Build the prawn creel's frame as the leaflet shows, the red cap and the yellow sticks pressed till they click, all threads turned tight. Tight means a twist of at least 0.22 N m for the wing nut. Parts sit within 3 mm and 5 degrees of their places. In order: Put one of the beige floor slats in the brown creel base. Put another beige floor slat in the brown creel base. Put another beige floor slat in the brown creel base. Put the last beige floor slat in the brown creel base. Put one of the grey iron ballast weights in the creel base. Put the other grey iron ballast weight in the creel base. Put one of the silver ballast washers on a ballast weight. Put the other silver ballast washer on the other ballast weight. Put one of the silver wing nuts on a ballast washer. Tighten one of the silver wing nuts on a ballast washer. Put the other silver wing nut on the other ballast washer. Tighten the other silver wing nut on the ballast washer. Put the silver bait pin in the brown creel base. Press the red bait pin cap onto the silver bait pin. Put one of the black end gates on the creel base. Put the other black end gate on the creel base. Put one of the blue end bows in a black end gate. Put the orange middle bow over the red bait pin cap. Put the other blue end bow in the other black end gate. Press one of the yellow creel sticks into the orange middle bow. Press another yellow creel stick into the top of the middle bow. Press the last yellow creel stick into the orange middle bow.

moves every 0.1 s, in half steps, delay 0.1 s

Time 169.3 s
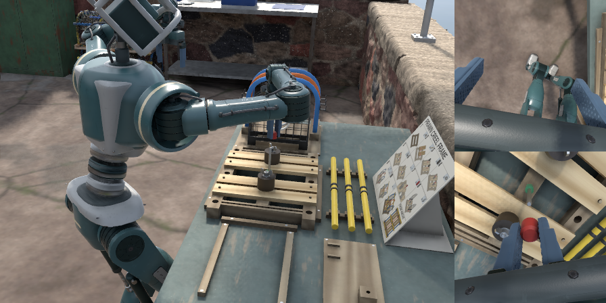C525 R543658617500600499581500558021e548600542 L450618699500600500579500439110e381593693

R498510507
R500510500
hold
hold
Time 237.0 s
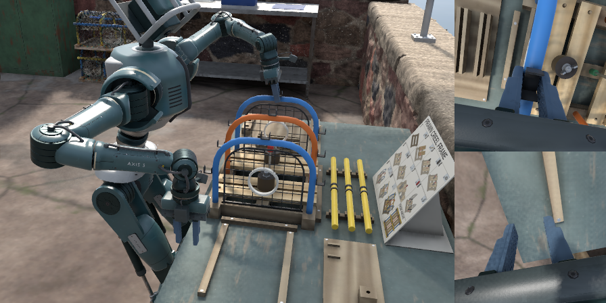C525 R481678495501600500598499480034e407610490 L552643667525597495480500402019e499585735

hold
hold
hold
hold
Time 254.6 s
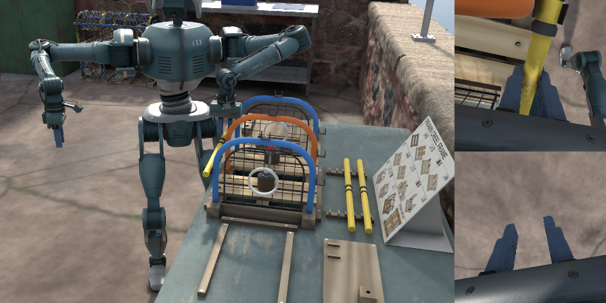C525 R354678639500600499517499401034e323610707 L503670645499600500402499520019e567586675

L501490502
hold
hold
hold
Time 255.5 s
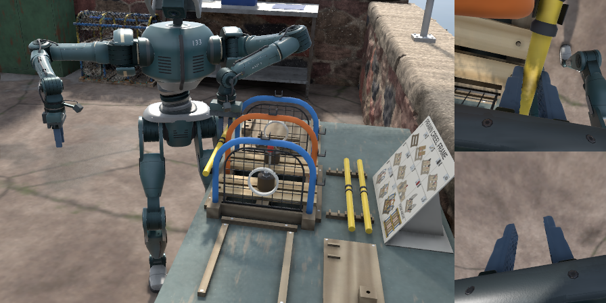C525 R354678639500600499517499401034e323610707 L503670645499600500402499520019e567587675

hold
hold
L499498498
L500488500
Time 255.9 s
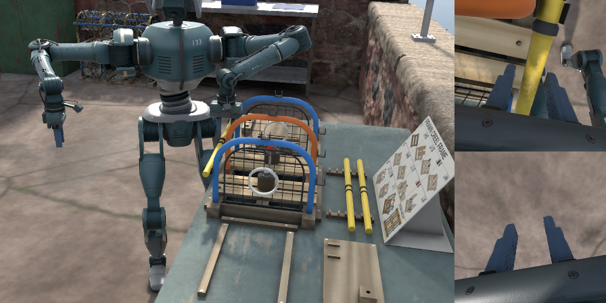C525 R354678639500600499517499401034e323610707 L503670645500600501402499520037e567587674

L500472500
L503446500e504472517
L509424498e506462526
L529422494499500498500
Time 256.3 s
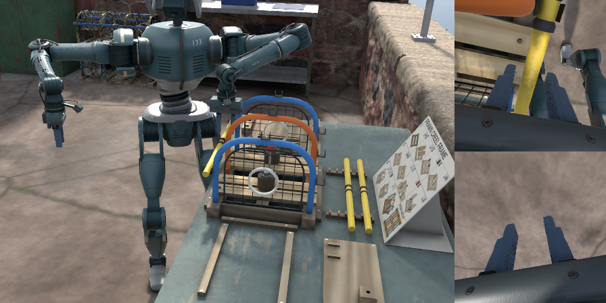C525 R354678639500600499517499401034e323610706 L504662645500600501402500520037e568581678

L555436490499500496500
L582460485500500494500
L599480481500500494500
L607494480499500493500e537516553
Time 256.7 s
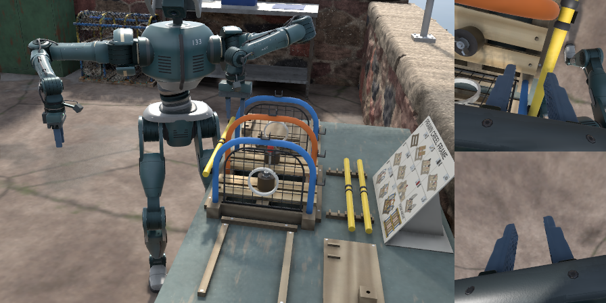C525 R354678639500600499517499401034e323610706 L517650642503600500402502520037e576581689

L608498479498500491500e531516549
L607498478498500491500e528516545
L607496478499500493500e522516539
L608496479499500493500e518516534
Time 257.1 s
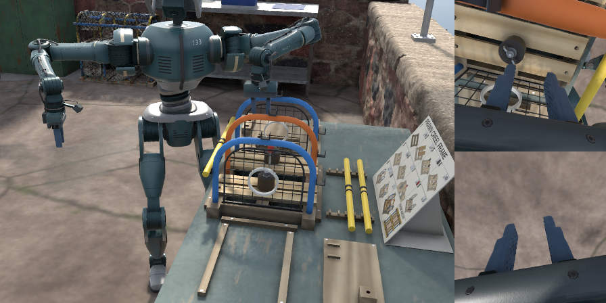C525 R354678639500600499517499401034e323610706 L540649637508600499402508519037e582585699

L608498479498500491500e516516531
L608498479496500493500e511514522
L608496479498500494500e510512521
L608496479499500493500e506510510
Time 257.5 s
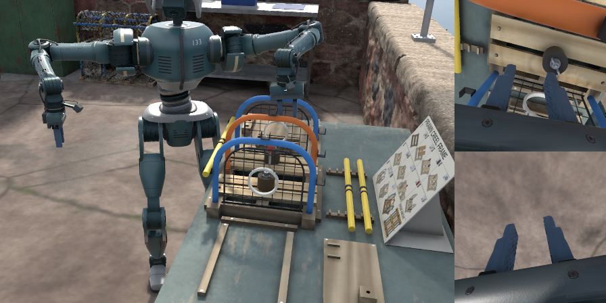C525 R354678639500600499517499401034e323610706 L564648632512599497403512519037e585588705

L608498479498500491500e504508505
L605504479498500491500e502508499
L604514480499500493500
L597536481498500494500
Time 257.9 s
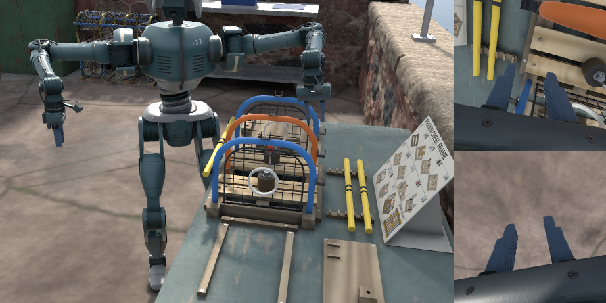C525 R354678639500600499517499401034e323610706 L587648628517599497403517519037e585590704

L587556482498500494500e503534485
L568578487e502538480
L549592490e499536477
L535594492499500498500e496530477
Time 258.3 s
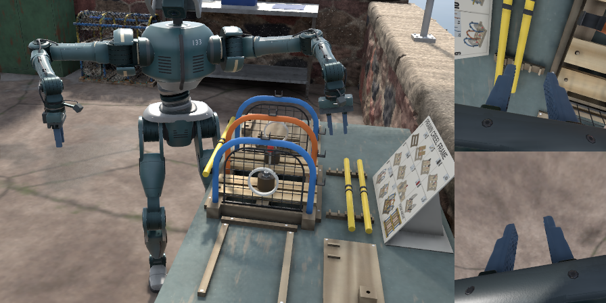C525 R354678639500600499517499401034e323610706 L604662625519598496404520519037e585597700

L528588492
L522572495499500498500
L516558497
L509538498
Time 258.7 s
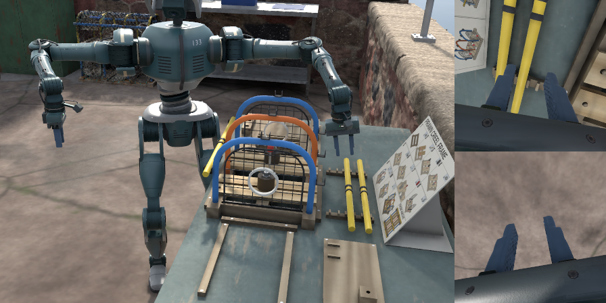C525 R354678639500600499517499401034e323610707 L610681623520598496404520519037e584603696

L506522500
L503510500
hold
L499500498
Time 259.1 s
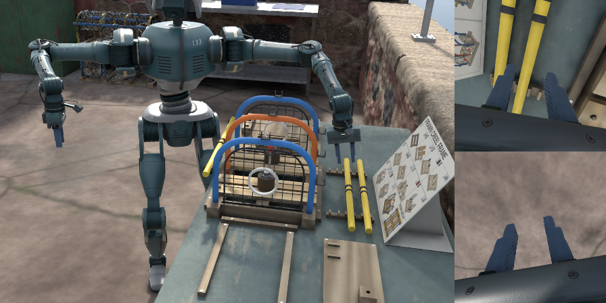C525 R354678639500600499517499401034e323610707 L611684623520598496404520519037e584605695

hold
hold
hold
L503510500
L507524499
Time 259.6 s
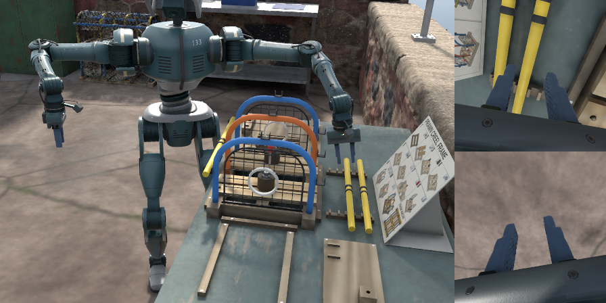C525 R354678639500600499517499401034e323610707 L611684623520598496404520519037e584605695

L509542498
L513554497
L512554498
L510546499
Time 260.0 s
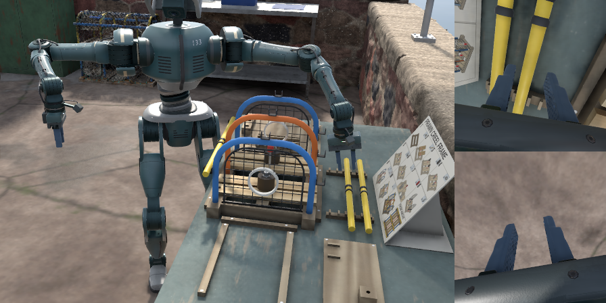C525 R354678639500600499517499401034e323610707 L613693623520598496404520519037e582611691

L509538498e490518482
L509534498e490518482
L506526498e491512487
L504520499e494510492
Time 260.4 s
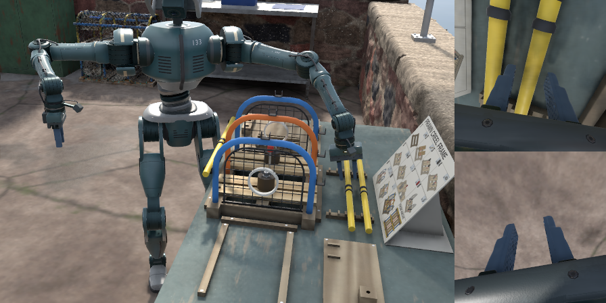C525 R354678639500600499517499401034e323610706 L614702622520598496404520519037e580614688

hold
hold
hold
L501500502500500500463
